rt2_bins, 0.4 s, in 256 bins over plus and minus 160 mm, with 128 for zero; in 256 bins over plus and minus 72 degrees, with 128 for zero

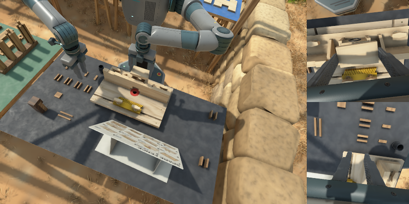R 624 -220 999, 0 0 -100, -98 17 0, 33. L 524 76 1001, 0 1 -100, 13 99 1, 103. Base. Camera 1116 159 1748, -49 3 -87, -18 98 13

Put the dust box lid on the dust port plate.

0 128 128 128 128 128 128 189 127 128 119 128 128 128 70 128 128 128
